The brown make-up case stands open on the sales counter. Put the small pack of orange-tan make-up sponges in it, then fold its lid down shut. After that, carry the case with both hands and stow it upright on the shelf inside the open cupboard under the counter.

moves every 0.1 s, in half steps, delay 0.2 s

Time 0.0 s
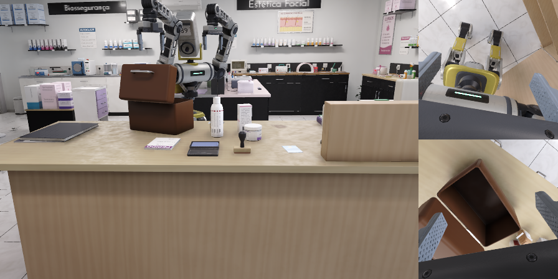C515 R429499661500600500575501566110e449466727 L505499741500600500425500433110e533466803

hold
R511508491500492502500
R527520478500482506497
R546532463498468508500
R561542452499456510497
R569546452499450514500e529520476
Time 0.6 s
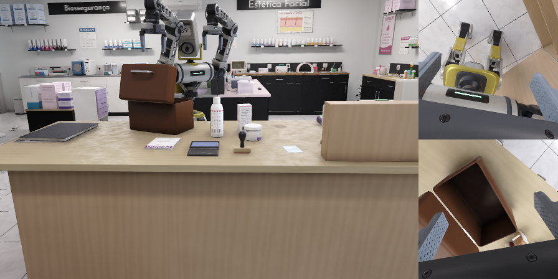C515 R433502658497600500568503573107e451467726 L504499741500600500425500433110e533466803

R569546454499448514497
R569544456499446512500
R568542458499446512497
R568542458497446512500
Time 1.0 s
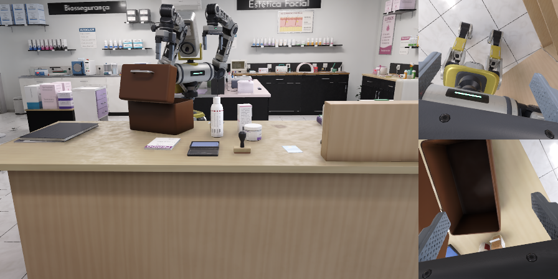C515 R448512648488599496536508593101e457472721 L505499741500600500425500434110e533466803

R566542460497446510497
R566542460497448510500e537534484
R566542460495448512497e545542485
R568542462493446512500e539538490
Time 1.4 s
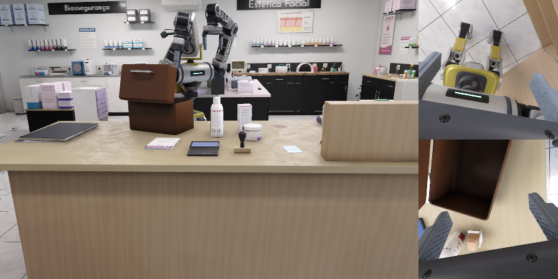C515 R462521639482598489495511599095e464478717 L505499741500600500425500433110e533466803

R566542462493446512500e529532490
R564542462493448514500e525530488
R566544460491450515496e529536488
R566546460489448515500e534540492
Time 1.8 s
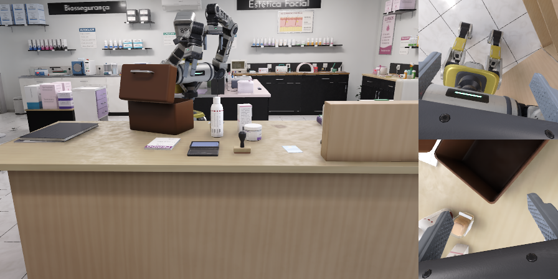C515 R477530630479595477455512589092e472486713 L505499741500600500425500434110e533466803

R566548460489448515500
R566548458487450517500
R565552456485450519500
R565556456483452519500
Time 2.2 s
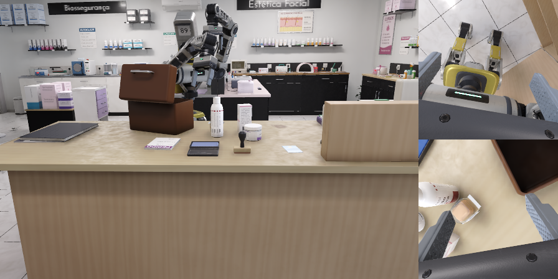C515 R491540622480590462424510564088e478494711 L505499741500600500425500433110e533466803

R565558456483454519500
R556552461485462517500
R540544470489474513500
R521526481492484506500
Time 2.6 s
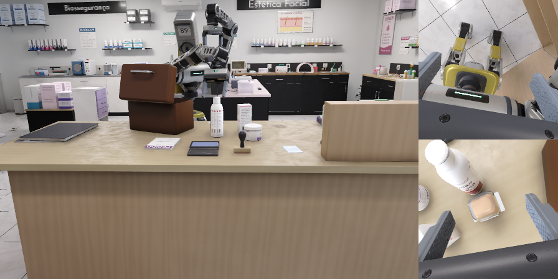C515 R505552612484582446406503533088e483505708 L505499741500600500425500434110e533466803

R508510492
hold
hold
R500502500
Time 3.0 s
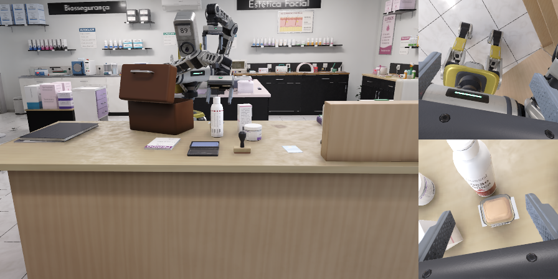C515 R509557609486579440403500523088e484511706 L505499741500600500425500433110e533466803

R496518500502500500500
R492538498506498498500
R492554492510496497500
R491560489512494497500e492532474
R493556486510496497500e493538476
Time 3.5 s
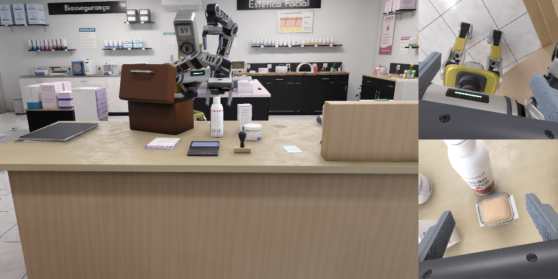C515 R508561609487580442403500523088e484512705 L505499741500600500425500434110e533466803

R495546486506498500500
R495536488502498500500
R497528490
R498516494
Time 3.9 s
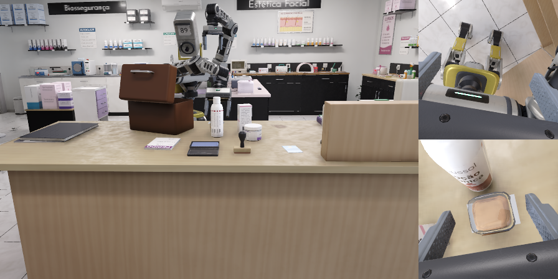C515 R507573606489584447402500520088e482520700 L505499741500600500425500434110e533466803

hold
hold
R502498500500500500460
R502500500500500500460
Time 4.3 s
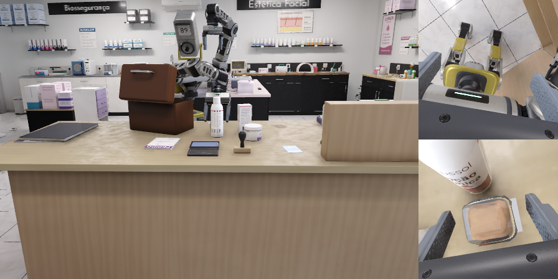C515 R506577604490584447402500519088e481522698 L505499741500600500425500434110e533466803

R500500500500500500460
R500502500500500500490
R500502500500500500490
R500502500500500500490
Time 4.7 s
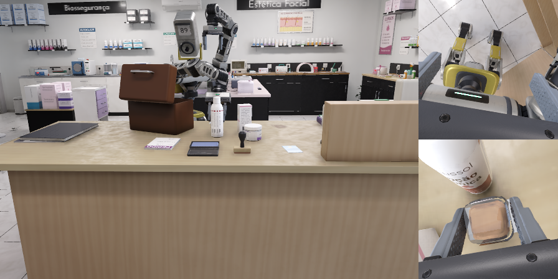C515 R506576604490584447402500519051e481522698 L505499741500600500425500434110e533466803

R500502500500500500490
R500502500500500500490
R500500500500500500490
R500500500500500500490
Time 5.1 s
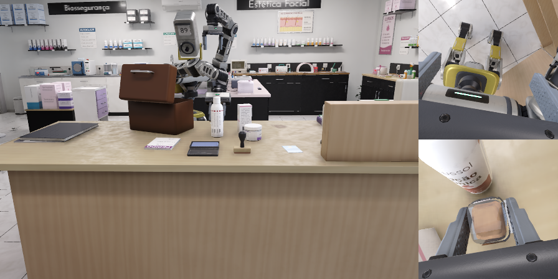C515 R506577604490584447402500519044e481522698 L505499741500600500425500434110e533466803

R500500500500500500490
R500500500500500500490
R500500500500500500490
R500500500500500500490
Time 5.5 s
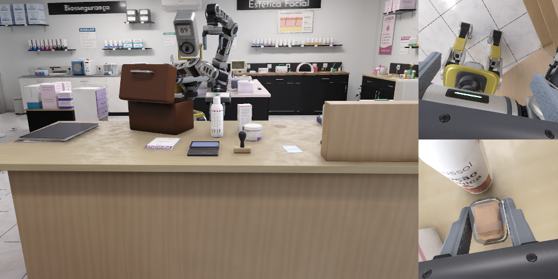C515 R506577605490584447402500519038e481522699 L505499741500600500425500434110e533466803

hold
R500496500
R500474500
R498446502
R492418506500504500500
R487400513502510500500
R473394520502520500500
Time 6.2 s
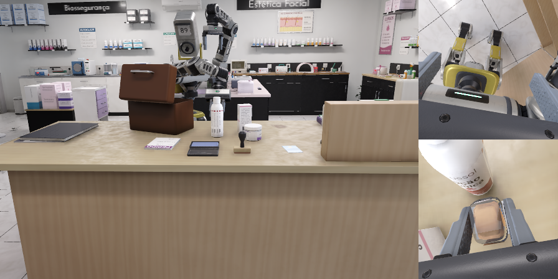C515 R506571605490584447402500519038e481519699 L505499741500600500425500434110e533466803

R458400527500530500500
R446416531500534502500
R436430534500538502500
R428448532500538500500
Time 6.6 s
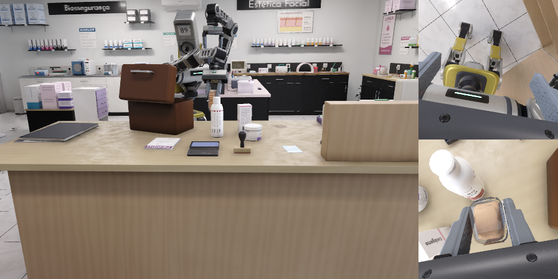C515 R501549609483584449405501533038e480509702 L505499741500600500425500433110e533466803

R424460531500538500500
R420474531500540500500e497472520
R418484529500540502500
R417496527502538502500
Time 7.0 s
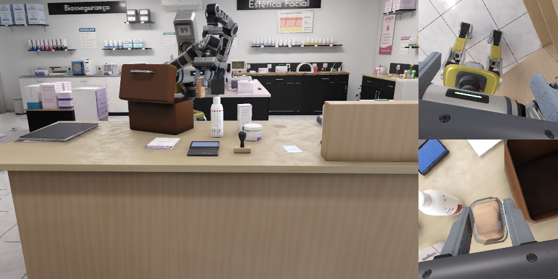C515 R486537616470584456418501557038e481501708 L505499741500600500425500433110e533466803

R419504523500538500500
R419514519500538500500
R421522517500538500500
R425534515502538500500
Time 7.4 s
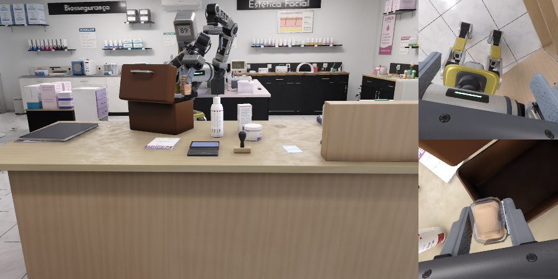C515 R468536622458584467438500579038e480498711 L505499741500600500425500433110e533466803

R429542512500538500500
R434554508500538502500e492520472
R442562504500538502500
R452578499500538500500
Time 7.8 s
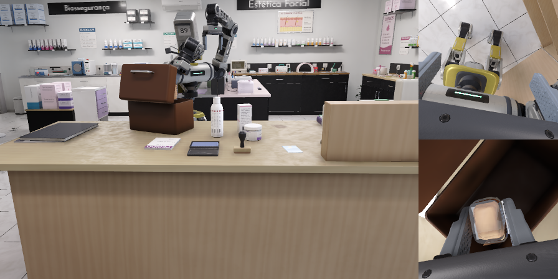C515 R451542625451585480463500593038e480500708 L504499741500600500425500434110e533466803

R462588496500534500500
R478584493500524500500
R490572493500514500500
R496556494
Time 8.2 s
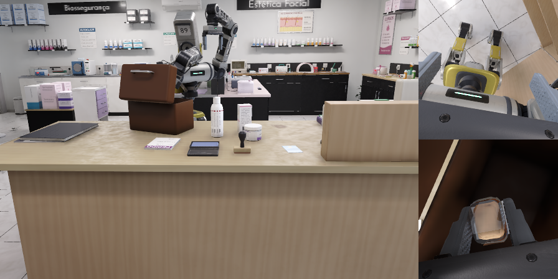C515 R441556625447584493487500599038e477508700 L505499741500600500425500434110e533466803

R498544498
R500532500
R502526500500500500523e498506496
R502514500
